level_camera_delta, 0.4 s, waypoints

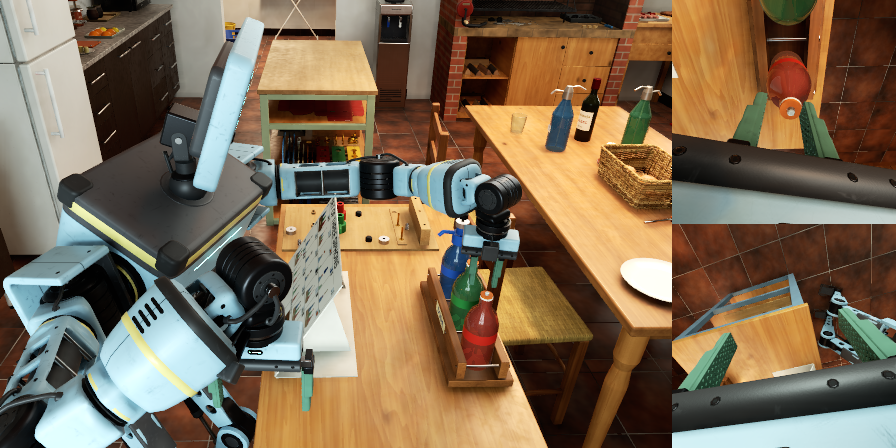R -91 583 521, 0 100 -1, -100 0 3, 110. L 334 695 960, 1 100 0, 98 -1 -21, 37. Base. Camera 941, 1 50 86, 100 -2 0

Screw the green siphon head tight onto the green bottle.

R500500501 L424487647500474501500 B500500500
